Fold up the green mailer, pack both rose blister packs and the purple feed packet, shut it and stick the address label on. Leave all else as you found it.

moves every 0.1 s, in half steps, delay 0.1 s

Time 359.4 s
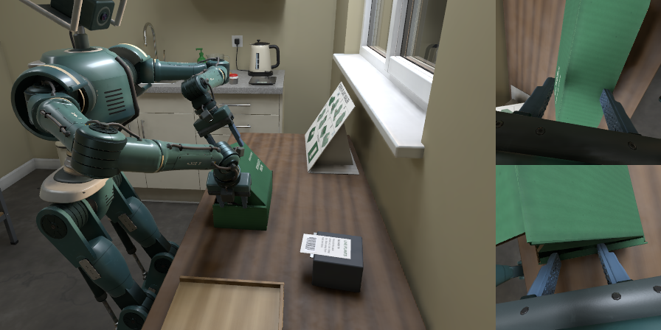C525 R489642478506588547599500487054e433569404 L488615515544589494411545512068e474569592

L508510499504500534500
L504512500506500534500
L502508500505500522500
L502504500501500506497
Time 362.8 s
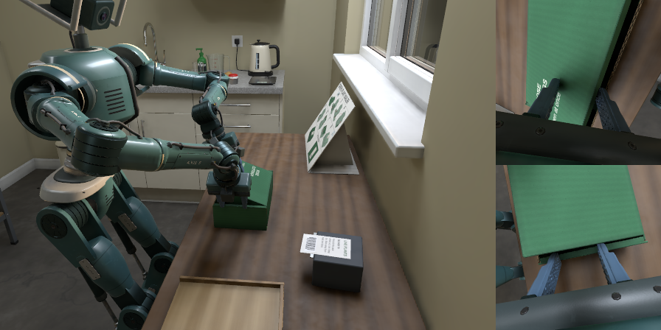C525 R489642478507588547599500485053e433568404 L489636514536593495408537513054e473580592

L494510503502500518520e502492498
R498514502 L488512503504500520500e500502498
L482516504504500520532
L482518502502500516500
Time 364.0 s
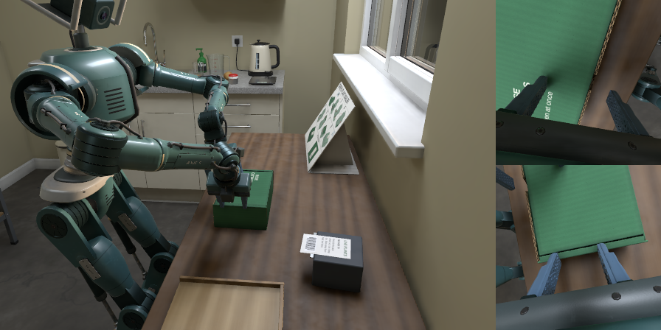C525 R489642478507588547599500485054e433568404 L484644515520598497403520513087e472584591

R500484484491504491478 L500480500
R506458467484508482500 L502458502500500504460
R519458461481510474500 L511448509499500506460
R532480464481510474500 L516456518497502508460
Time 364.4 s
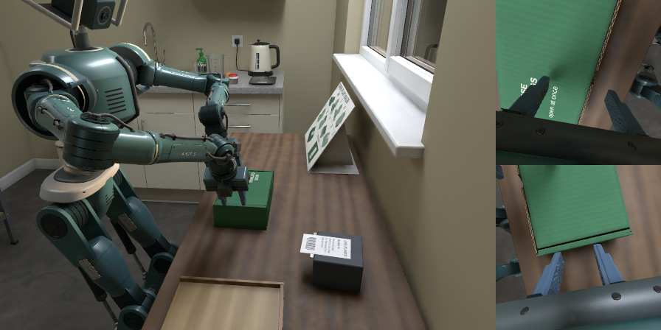C525 R491636473519591538597487481035e430563401 L485637516517598497402517514072e472581592

R542494465481510474500 L527468525495500511460
R544498464481510474500 L534478530495500511460
R542498467480510472500 L536484532493500511460
R542498467480510472500e504494503 L536484534493502511460
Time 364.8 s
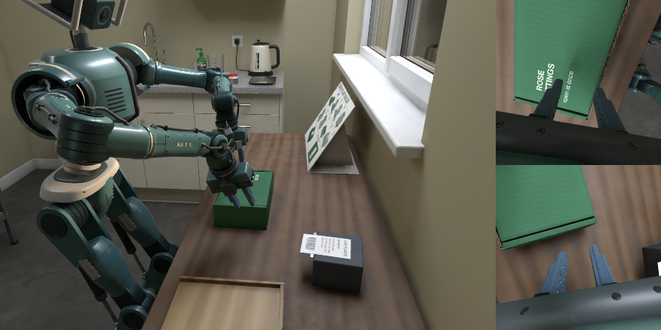C525 R500635465539589522591465478032e429561401 L491632522509599493401510514036e471578599

R544498466482510472500e504500503 L536484534493502511464
R544496464482510472500e504506503 L536484532493500511500
R542496465480510472500 L534484532493500511500
R542496465480510472500 L532484530495500511500
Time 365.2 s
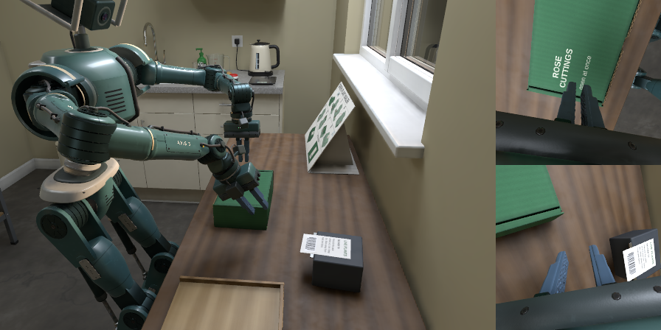C525 R509634458556582509581447477032e430561402 L498628528502599488401504514005e470577604

R542496465480512472500 L521492520497500506500
R542494465480512472500
R540494465480510472500 L500500500
R540494465480510472500
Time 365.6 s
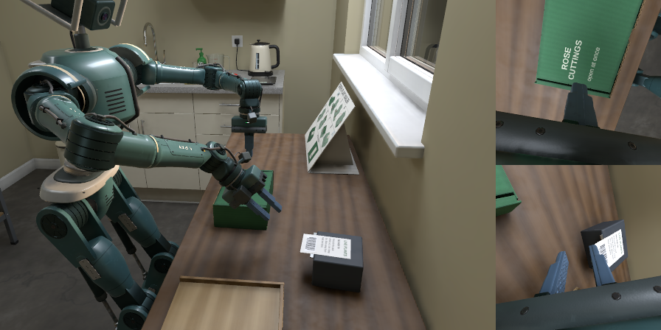C525 R519633450573567490565426481032e432566403 L502627531498599486401500514000e469576606

R540492465480510472500
R537492469483510474500e516518516
R524496481490506483500
hold
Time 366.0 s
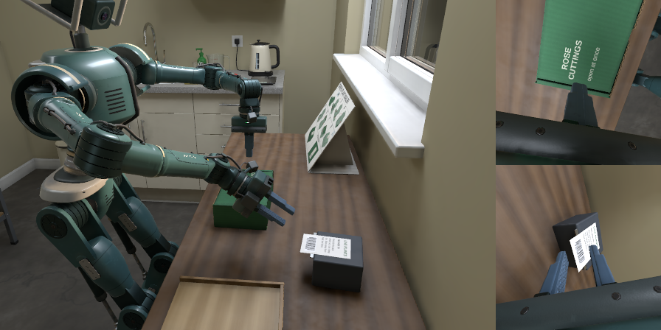C525 R526632444583552478550415486032e434570405 L502626531498599486401500514000e469576606

hold
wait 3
L498500500
hold
hold
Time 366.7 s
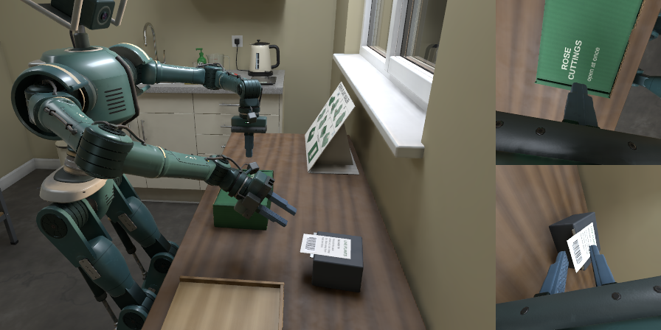C525 R526632444583551478550414487032e434570406 L502626531498599486401500514000e469576606

hold
R503518490496500484500
R506538479492500471500
R509546475490502467500
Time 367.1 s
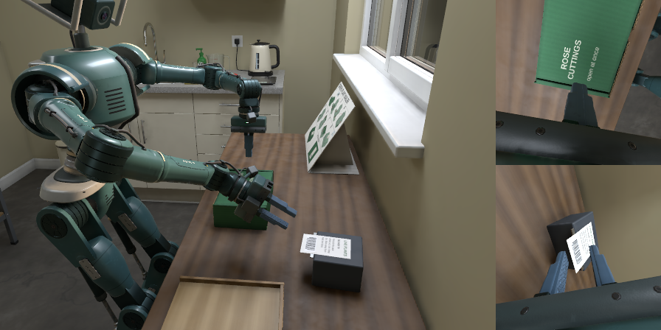C525 R526634442587544477543410489032e434572406 L502626532498599486401500514000e469576606

R513538476492500469500
R519524477495500478500
R527512477
R532504478500500498500
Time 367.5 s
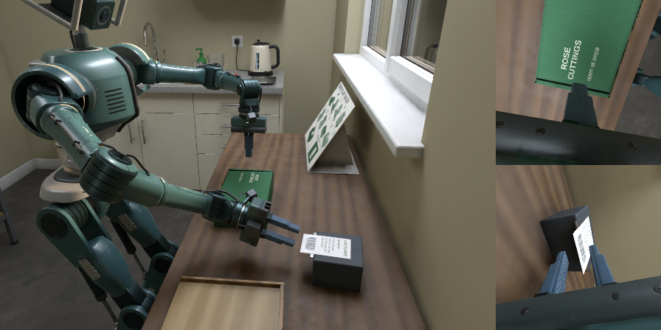C525 R531641436593526475525403493032e434584408 L502626531498599486401500514000e469576606

R530504478e511496509
R519502488
hold
hold
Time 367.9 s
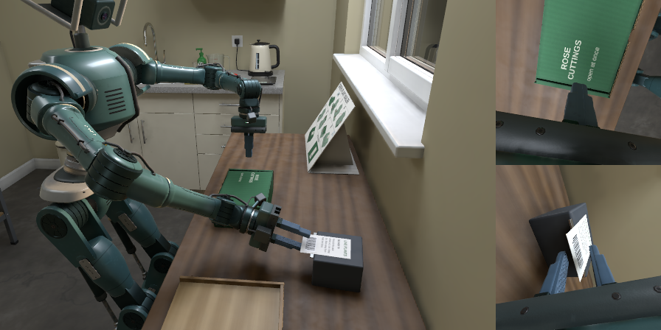C525 R535642433593526475525403493032e435583410 L502626531498599486401500514000e469576606

R498500498500500500468
hold
hold
hold
hold
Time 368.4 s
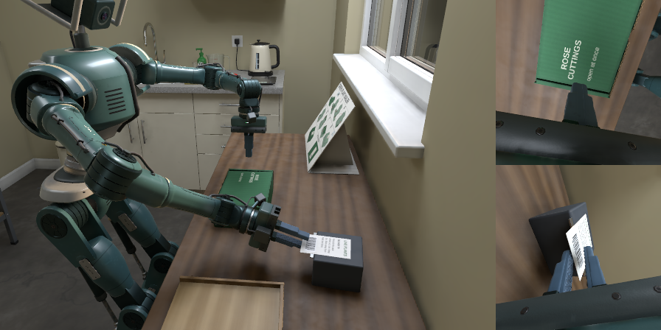C525 R535642433593526475525403493008e435583409 L502626531498599486401500514000e469576606

hold
hold
hold
R500486500
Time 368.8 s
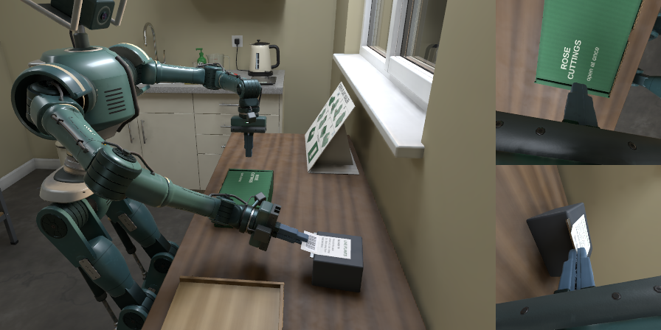C525 R535641433594525475524403493000e435583409 L501626531498599486401500514000e469576606

R500462500
R502432500
R494422503
R463436511500496498500e474462469
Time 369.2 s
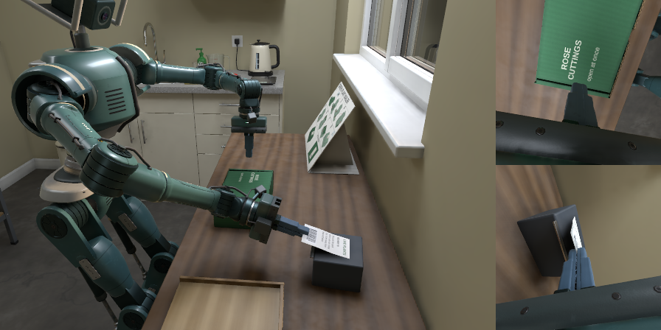C525 R535631433593526475525403493000e433577405 L502626531498599486401500514000e469576606

R428464517500494498500e459474463
R406484522500494498500e451486462
R400496522500494498500
R396502527500494498500
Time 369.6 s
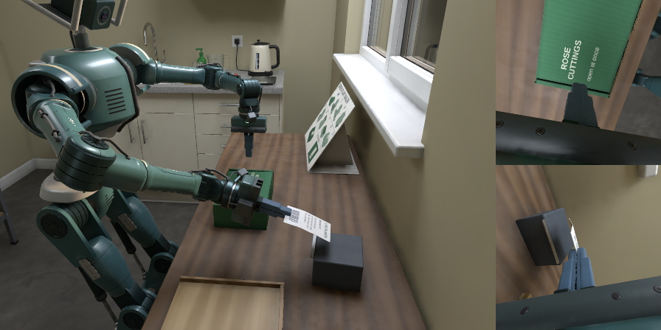C525 R522624436594525478525403494000e426573399 L502626531498599486401500514000e469576606

R399504532500494498500
R405504546500494498500e474514489
R414504559500494498500e498516502
R431504577500494498500
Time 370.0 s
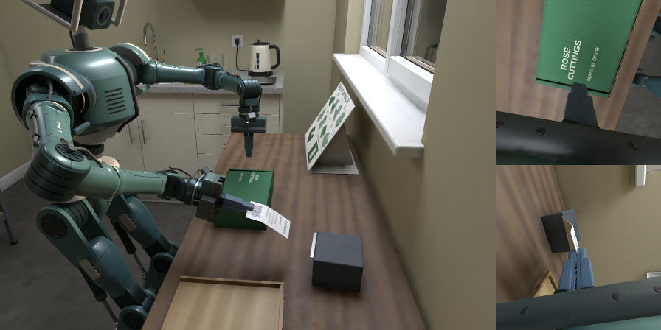C525 R498624445596524483524403496000e417576395 L501626531498599486401500514000e469576606

R451504591500496496500
R468506601500498496500
R485504605500500496500e578552575
R493504606500500496500e577548587
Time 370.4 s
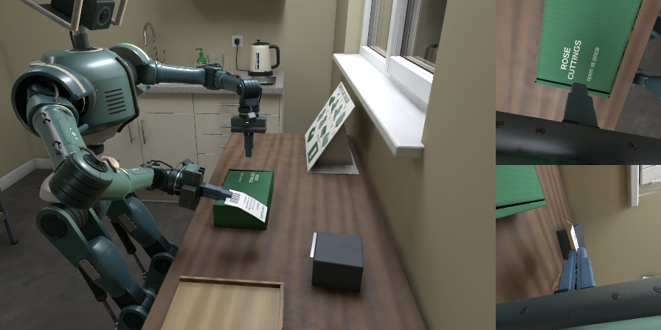C525 R488625465596522485522402497000e430586406 L502626531498599486401500514000e469576606

R495504607500500496500e568550594
R497504605500500496500e556548596
R497504605e547544601
R497502605500500496500e539540602
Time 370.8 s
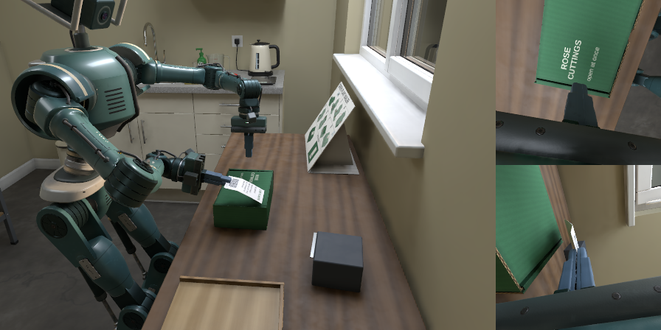C525 R488626489597519485519402497000e443596427 L502627531498599486401500514000e469576606

R498502597e528534597
R499502561
R498500520
L500500498
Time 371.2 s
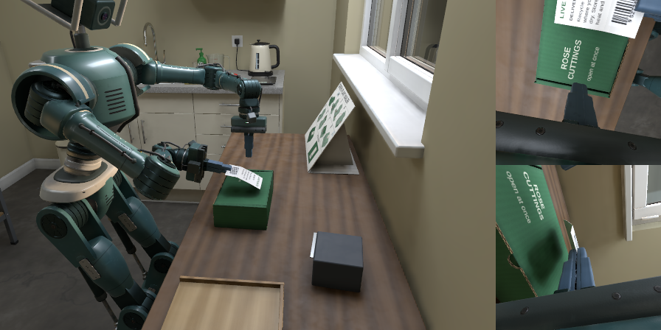C525 R487626505597518484517402497000e447601441 L502627532498599486401500514000e469576606

hold
hold
hold
R504522500 L510504463506500499500
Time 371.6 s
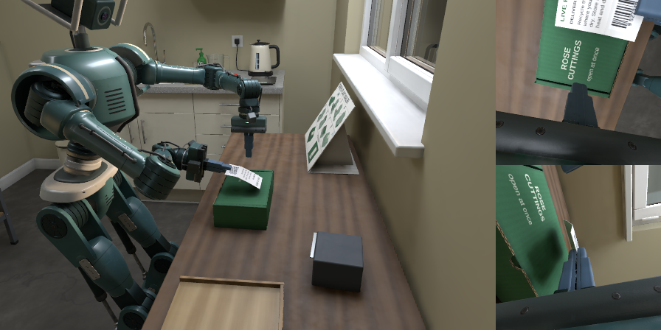C525 R487626505597518485517402497000e447601441 L502626531498599486401500514000e469576606

R506542499500498498500 L519508425510502499500e530490414
R504544498 L521510407512502499500
R498536500 L521510411512500499500
R492532503 L522516413512500499500
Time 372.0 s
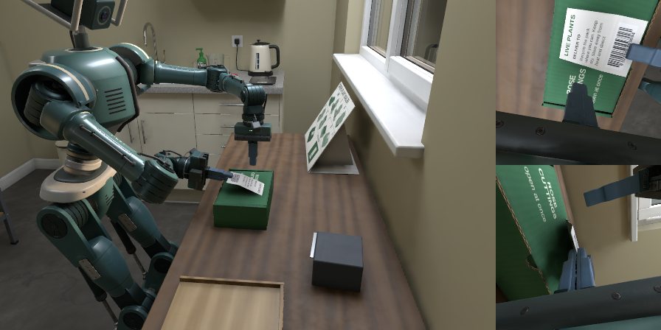C525 R488635505598517485516401498000e445604441 L506629514498600494401499515000e475575585

R490526501 L520524419512502497500
R494516499e490516499 L515544442508502497500
R498504500 L508560469504500498500
L505556489
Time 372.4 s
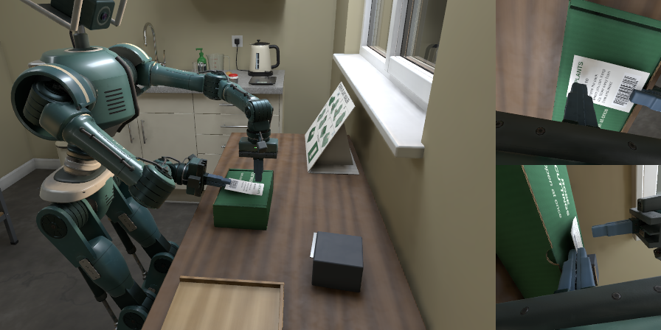C525 R486638505598517485516401498000e443607441 L509638501499600501401499515000e474578566

L502538496
L500520500
L500514500
L500502500
